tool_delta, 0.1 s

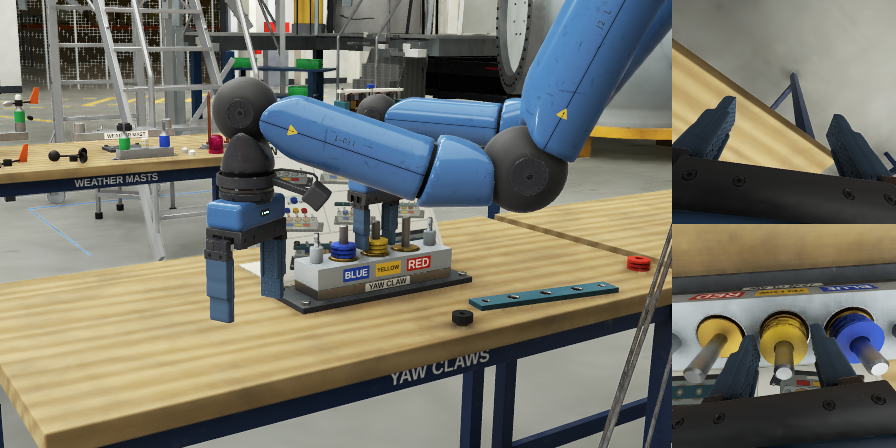R 75 371 1493, 0 100 0, -77 0 -63, 54. L -101 315 970, 0 100 0, -48 0 -88, 94. Base. Camera 463, 0 22 97, 100 -1 0

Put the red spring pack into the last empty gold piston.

R501500486500500500500 L500500500 B500500500
